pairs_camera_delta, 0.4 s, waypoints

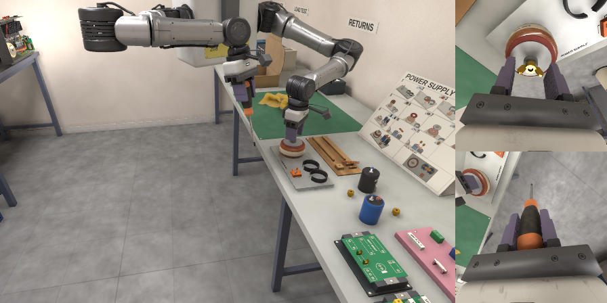R 52 -164 835, 20 90 38, -62 42 -66, 29. L 241 -64 1040, 0 85 52, -55 43 -71, 47. Base. Camera 1429, 0 -85 -52

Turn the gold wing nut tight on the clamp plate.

R: position x=+0 y=+0 z=+0 grip=-29 | L: position x=+0 y=+0 z=+0 grip=-13 | base forward=+0 left=+0 turn_left=+0.0
